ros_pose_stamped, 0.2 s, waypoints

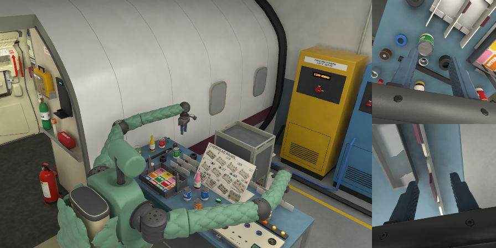R 1034 -407 51, 0 0 -100, 100 2 0, 47. L 918 417 271, -1 0 -100, -95 -32 0, 46. Base. Camera -604 -1103 1447, 63 62 -46, 71 -70 3
right_pose: {position: {x: 1.0337, y: -0.4071, z: 0.0506}, orientation: {x: -0.701, y: -0.713, z: 0.001, w: 0.000}}
right_gripper: {position: 0.0467}
left_pose: {position: {x: 0.9178, y: 0.4172, z: 0.2712}, orientation: {x: 0.812, y: -0.584, z: -0.003, w: 0.000}}
left_gripper: {position: 0.0455}
base: {forward: 0.0000, left: 0.0000, turn_left: 0.000}

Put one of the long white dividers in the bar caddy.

right_pose: {position: {x: 1.0337, y: -0.4069, z: 0.0509}, orientation: {x: -0.702, y: -0.712, z: 0.001, w: 0.000}}
right_gripper: {position: 0.0067}
left_pose: {position: {x: 0.9178, y: 0.4171, z: 0.2711}, orientation: {x: 0.813, y: -0.582, z: -0.004, w: 0.000}}
base: {forward: 0.0001, left: 0.0001, turn_left: 0.001}
